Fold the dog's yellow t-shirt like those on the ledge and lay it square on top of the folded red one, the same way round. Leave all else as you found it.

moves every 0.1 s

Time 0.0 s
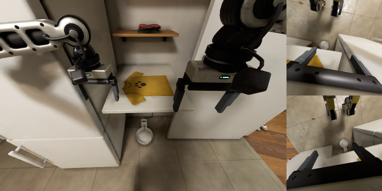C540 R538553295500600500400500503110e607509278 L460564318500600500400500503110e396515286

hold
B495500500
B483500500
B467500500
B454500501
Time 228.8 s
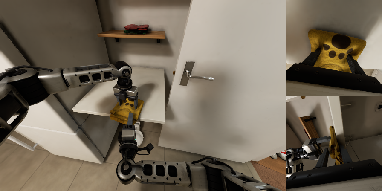C540 R485599325497500600500600500031e559599265 L479600343500600500596500471084e420539302

R500506500
R500506500500500500495
R499504500
R499503500500500500495
R500502500
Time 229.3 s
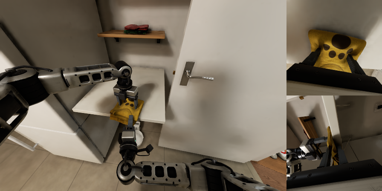C540 R485601325497500600500600500022e559599265 L479600343500600500596500471084e420539302

R500501500500500500495
hold
R500500500500500500495
hold
R500500500500500500497
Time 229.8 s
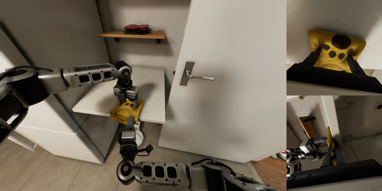C540 R485601325497500600500600500009e559599265 L479600343500600500596500471084e420539302

hold
R500500501500500500497
hold
hold
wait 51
L498493502501500501500
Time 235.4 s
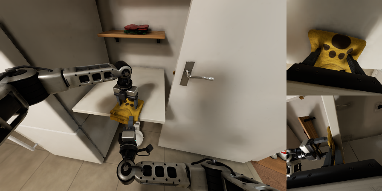C540 R485601325497500600500600500006e559599265 L479600343500600500596500471084e420539302

L497483504502500501500
L497477506503500501500
L498477505504500500500
L499477504504501499500
L499479502503501498500
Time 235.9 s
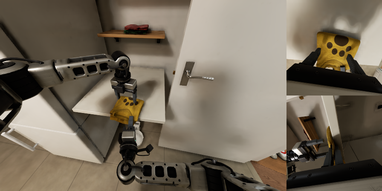C540 R485601325497500600500600500006e559599265 L478589345499600506595502470084e418533302

L500485496503501494500
L501493491503502489500
L503496492504502486500
L505496494505502486497
L505493495505501486500
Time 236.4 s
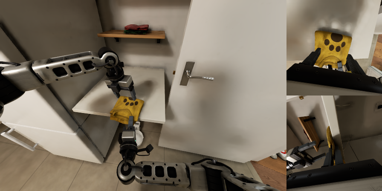C540 R485601325497500600500600500006e559599265 L479584342519597513593486466081e407535297

L505492494505501486500
L506490495505500486500
L506489495505500486497
L506487495505500485500
L507486494504500485500
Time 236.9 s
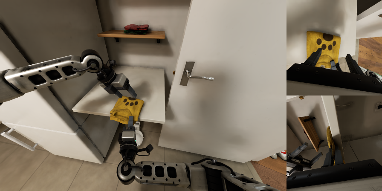C540 R485601325497500600500600500006e559599265 L482578339545587523586465463078e396539289

L508485494504500486500
L508486493504499486497
L507486493503499485500
L506487493502499485500
L505488493502499485500
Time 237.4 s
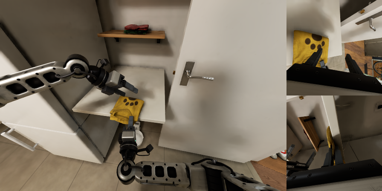C540 R485601325497500600500600500006e559599265 L486570335566569529574445462075e389542281

L505489492502498485497e487503484
L504489493501497485500
L503489494500497485500
L501490494500497486500
L500491495500497487500
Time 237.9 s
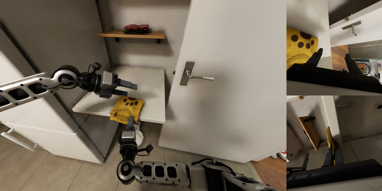C540 R485601325497500600500600500006e559599265 L488563332581548534558427464072e383545273

L500495497500498492500
L500498499500499497497
hold
hold
hold
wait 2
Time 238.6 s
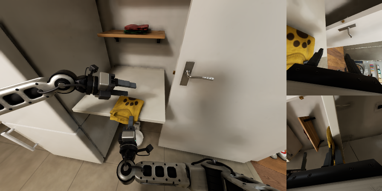C540 R485601325497500600500600500006e559599265 L488562331584541536553423465069e382545271

L500498500500499497500
L500495499499498492500
L499491497499497488500
L496487498498494484500
L491484500497491480500
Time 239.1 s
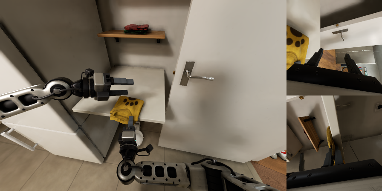C540 R485601325497500600500600500006e559599265 L486557330588524541537412471069e380547266

L486483502497489478500
L479483506498486478500
L472485508497482478500
L466488510497480479500e491495477
L462492511497479482500e492496478
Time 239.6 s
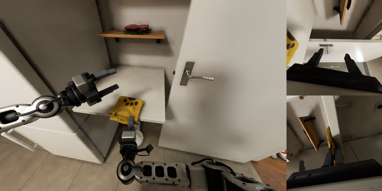C540 R485601325497500600500600500006e559599265 L472550334574493567506402482069e375547254

L461497510497480486500e494495481
L463499508497481489500
L468501505497484492500
L475502503498488494500
L484502502499492497500
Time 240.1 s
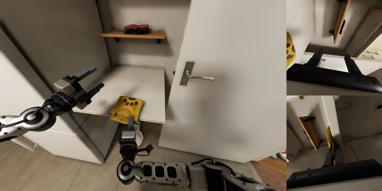C540 R485601325497500600500600500006e559599265 L454549337549486586494401487069e372543246

L493502501499496499500
hold
hold
L500503495501500499500
L499507491503500498500
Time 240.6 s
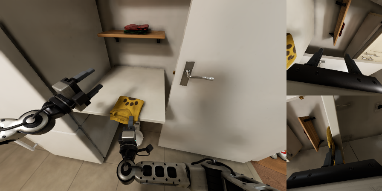C540 R485601325497500600500600500006e559599265 L453551335547485587493401487069e372542245

L498510489504500498500
L498511488504500498500
L498512487504500498500
L498513486504500498500
L498515486504500498500
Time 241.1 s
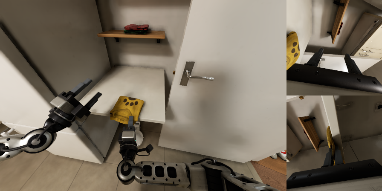C540 R485601325497500600500600500006e559599265 L452557328546476586489403479069e372543243

L498516486504499498500
L499517486505499497500
L500517486506500497500
L499518486505500497500
L499520487505500497500
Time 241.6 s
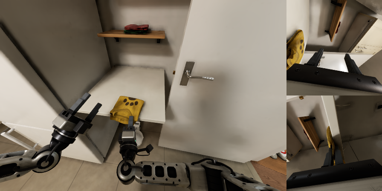C540 R485601325497500600500600500006e559599265 L451567320544466583484406470069e373549243

L500521489506500497500
L501522490506500497500
L501522491506499497500
L501523492506499497500
L502526493507500496500
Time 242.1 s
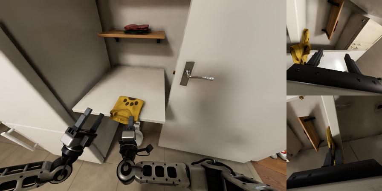C540 R485601325497500600500600500006e559599265 L452580315541453579479412458069e377561245

L503529493507500496500
L504531493507499497500
L504531494507499497500
L503528495506499496500
L504525496506499496500
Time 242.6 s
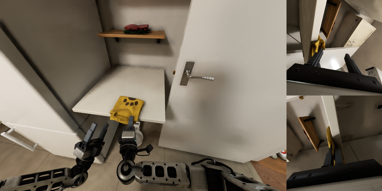C540 R485601325497500600500600500006e559599265 L454596311536440572473420447069e387578247

L505521497506500497500
L505516499505500498500
L506512503503499499500
L508510508502499499500
L508508510501499499500
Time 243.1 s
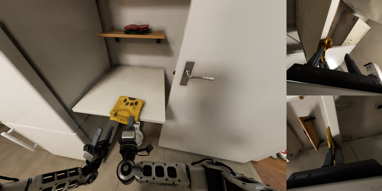C540 R485601325497500600500600500006e559599265 L457604313533434567471425440069e396587249

L507506510501499499500
L505503509
L504500508
L504498507
L504497507
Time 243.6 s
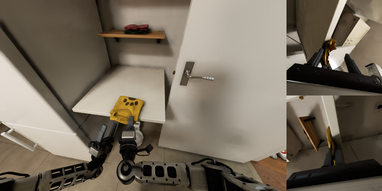C540 R485601325497500600500600500006e559599265 L460604317532433567471426440069e400590252

L503495506
L502494505
L502493505
L502492505
L502491504
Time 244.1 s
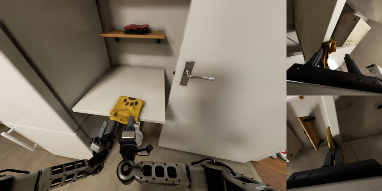C540 R485601325497500600500600500006e559599265 L461601320532433567471426440069e400589253

L501491503
L501491503
L501492502
L500495501
hold
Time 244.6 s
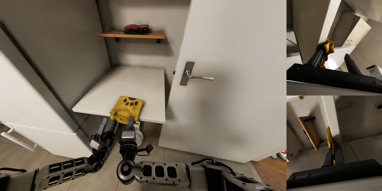C540 R485601325497500600500600500006e559599265 L462597321532433567471426440069e398587254

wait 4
L500501500
R500501499500501500500 L499506499
R500501499499502500500 L499510497500499500500
R500500500499503501500 L499511497
R501500500500504501500 L498510498
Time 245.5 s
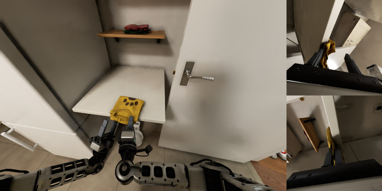C540 R485601325500500600500600500006e557599264 L461600321532433567471426439069e400589253

R500500500500504500500 L499509498
R500500500500504500500 L500507499
R500501500500504500500 L499504500
R500501500500504500500 L499502500
R500500500500504500500
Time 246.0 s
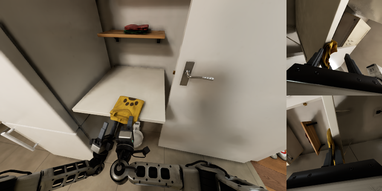C540 R485601325508500600500600500006e553600263 L461603320532433567471426439069e401590253

R500500500500504500500 L501500501
R500500500500503500500 L501499503
R500500500500502500500 L501498503
L501498502
R500500500499501500500 L501498502
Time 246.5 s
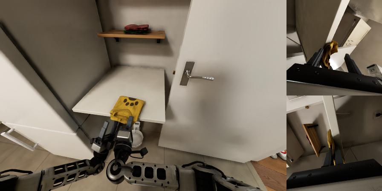C540 R485601325512500599500600500006e550600262 L461603321532433567471426440069e401590253

L500497502
L500496501
L501495500
L501495501
L500494501
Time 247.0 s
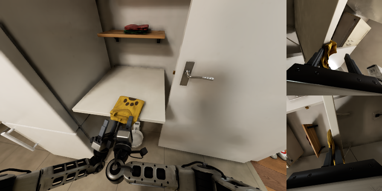C540 R485601325513501599500600499006e550600262 L462601322532433567471426440069e400589254

L500493500
L500492500
L500492500
L500495500
hold
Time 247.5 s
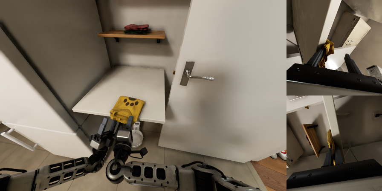C540 R485601325513501599500600499006e550600262 L462597322532433567471426440069e398588253

hold
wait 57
R501501500501499500500 L500504499499500501500
R501501500501498500500 L499508498498500501500
R500500500500498500500 L499509497498500501500
R500500500500498500500 L499508498497500501500
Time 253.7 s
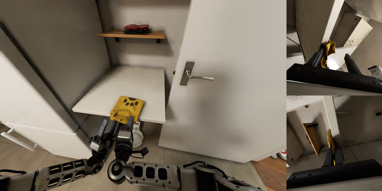C540 R485601325510500599500600500006e551600263 L461600321533435569472424442069e398588253

R500500500500497500500 L499508499497500502500
R500500500500497500500 L500507499497500502500
R500501500500497500500 L500506500
R500501500500497500500 L500505501497500501500
R500500500500497500500 L500504501496500502500
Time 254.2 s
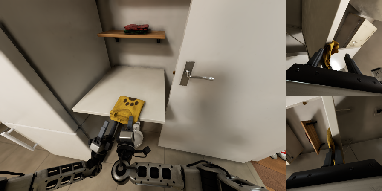C540 R485601325505500600500600500006e554600263 L461603321534441573475420446069e398588252

R500500500500497500500 L500503501495500503500
R500500500500497500500 L501503503494500503500
R500500500500497500500 L502503504494500503500
R500501500500497500500 L502502505494500503500
L501503506493500503500
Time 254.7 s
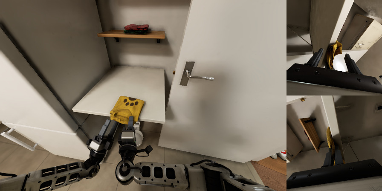C540 R485601325499499600500600501006e558600264 L462605323537451579480413456069e395585251

R500500500500498500500 L502502507493500503500
Re504497504 L503502507494500503500
L502501504496500502500
hold
hold
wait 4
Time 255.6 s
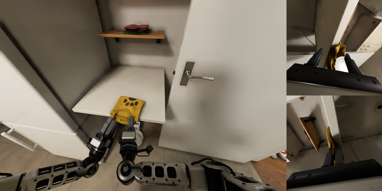C540 R485602325498499600500600501006e559599265 L463606325539459582483409462069e393584251

hold
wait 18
L499496501499500501511
L499492501497500501516
L500489501496500501500
L500489501496500502500
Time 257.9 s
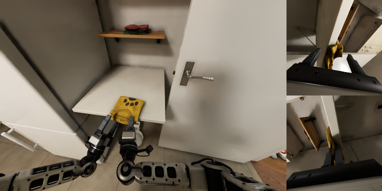C540 R485602325498499600500600501006e559599265 L463602325540463584484407467085e390581250

L500490501497500502500
L501491500
L500493498501500499500
L498494496503500498497
L498495495505500498500
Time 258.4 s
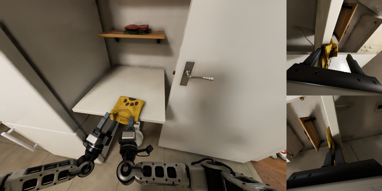C540 R485602325498499600500600501006e559599265 L462598324539462584484407466082e388579249

L498496494508500497496
L498497493509501495500
L498497493510500495496
L498497494510500495500
L498497495510500495496
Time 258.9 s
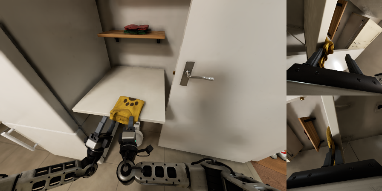C540 R485602325498499600500600501006e559599265 L461596321536445575476417450070e392582250

L498498496510500496500
L499498497508500496500
L499498498504500498500
hold
L500500500
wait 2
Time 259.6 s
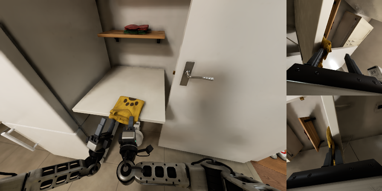C540 R485602325498499600500600501006e559599265 L461595319533436570473423442070e395585251

hold
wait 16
L500501502501500499500
L501501504
L502501506
L502501506500499500500
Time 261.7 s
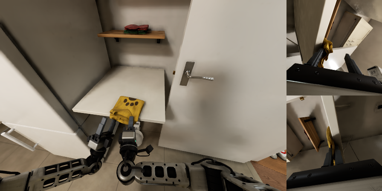C540 R485602325498499600500600501006e559599265 L461596321533435569472424442070e396586252

L502501505
L502501504
L501501503
hold
hold
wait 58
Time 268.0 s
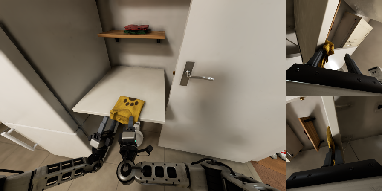C540 R486601325498499600500600501006e559599265 L462596322532435569473424441069e397587253

L501499503496501502500
L502499504492501504497
L502499504490501505500
R500500500 L501499504489500505500
L502499505487500506500
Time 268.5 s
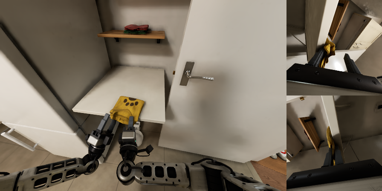C540 R485601325498499600500600501006e559599265 L463595324537450578478413455066e392582251

L502500505486500507495
L502501505486500507500
L502500505486500507497e487483499
L502500504486500507500
L502500504486500506500
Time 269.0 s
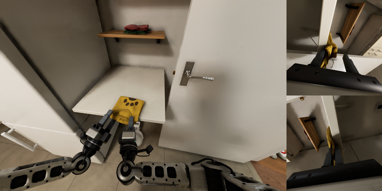C540 R485602325498499600500600501006e559599265 L464595327542479588491402481058e385574249

L502500504487500506500
L502501504488500506496
L501501504490500505500
L501501503492500503495
L500503501496500502500
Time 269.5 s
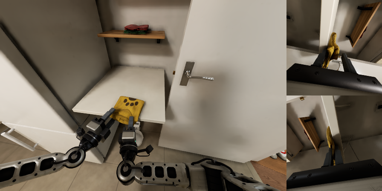C540 R485602325498499600500600501006e559599265 L465596328543500590499400500049e381569249

L500505500499500501495
L500506500
L500506500500500500495
L500506500
L500506500500500500495
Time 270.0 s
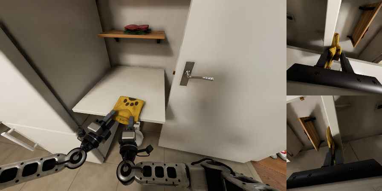C540 R485602325498499600500600501006e559599265 L465599328543500590500400500034e382570249

L500506500
L500505500500500500495
L500505500
L500504500500500500495
L500502500
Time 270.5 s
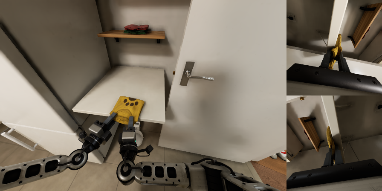C540 R485602325498499600500600501006e559599265 L465602328543500590500400500024e383571249

L500501500500500500495
hold
L500500500500500500495
hold
L500500500500500500496
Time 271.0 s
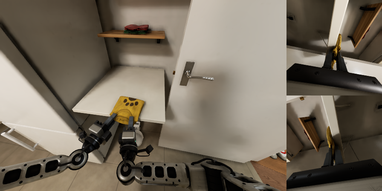C540 R485602325498499600500600501006e559599265 L465602328543500590500400500010e383571249

hold
L500500500499500500497
hold
L500501500500500500497
hold
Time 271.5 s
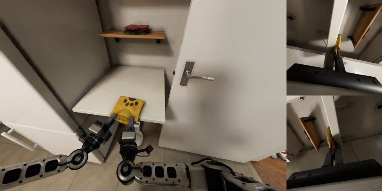C540 R485602325498499600500600501006e559599265 L465601329543500591500400500006e383571249

hold
hold
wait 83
R500496500498499500500 L500496500498500501500
R500491501496499501500 L500491501496500501500
R500487502495500501500 L500488502494500501500
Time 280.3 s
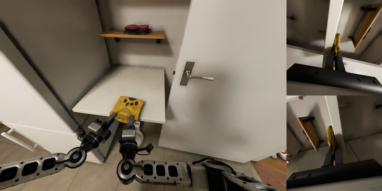C540 R486599325497503600499600497006e559599265 L465599329542504590501400504006e382570249

R501485503494500501500 L500485504494500501500
R501484505494500502500 L501483505494500502500
R502483506494500502500 L502482506494500502500
R501481507493500502500 L502481507493500502500
R502480509493500502500 L502480509493500502500
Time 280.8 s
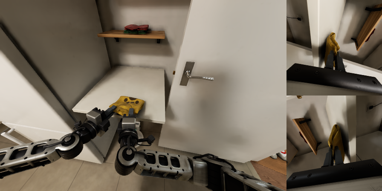C540 R486589328496516599496599484006e558598267 L465589332542517589504401516006e379563252

R503480512492500502500 L502479512492500502500
R503479515491500502500 L503479515491500502500
R504478518492500502500 L504479518491500502500
R505478521492500502500e495488517 L505479520492500502500
R505479521494500502500 L505479521494500501500
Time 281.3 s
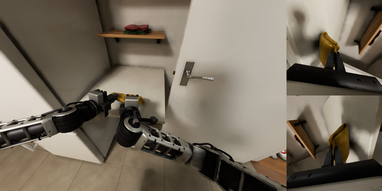C540 R488577338495531595492595469006e555593274 L467577342541531586508405531006e380556261

R504479521497499501500 L504480520496499501500
R504480520 L503481519
R504481519 L504481519499499500500e505490516
R503483519500499500500 L503482518
R503483518 L503483517
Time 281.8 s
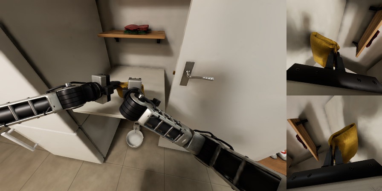C540 R490567349494532594492594467006e554587281 L469566352540534585508406534006e383551271

R503485517 L503485516500499500500
R502486516500499500500 L502487515
R502488513 L502489513500499500500
R502491511 L501490511
R501495506 L501494506
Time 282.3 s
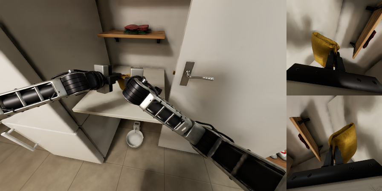C540 R491560356493532594493594467006e553582286 L470560359539534586507406533006e387548276

R500498502 L500498502
hold
hold
hold
hold
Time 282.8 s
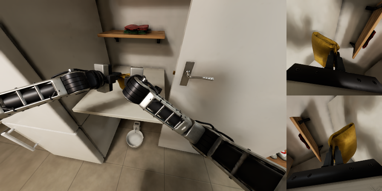C540 R491560356493532594493594467006e553582286 L470560359539534586507406533006e387548277

hold
hold
hold
hold
hold
